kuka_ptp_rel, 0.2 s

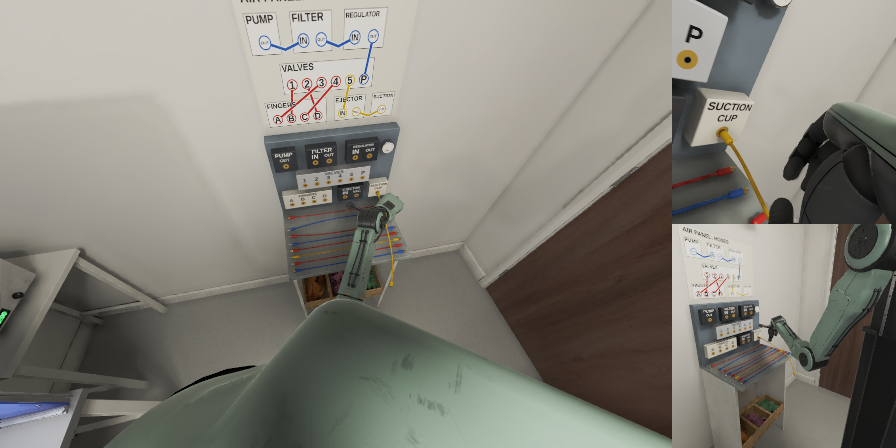R joints 82 21 87 -19 -53 35, 142 -716 908, 8 -39 -92, -35 -87 34, 11, tips 22 35 128, 23 77 131, 8 53 89, -14 49 79. Torso joints 652. Base. Head -65 52. Camera 61 -69 1625, 26 -56 -79, -91 -42 0

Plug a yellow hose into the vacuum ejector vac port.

PTP_REL {A1 1.94, A2 -5.37, A3 7.46, A4 5.44, A5 1.55, A6 -17.33}
GRIP(11.1)
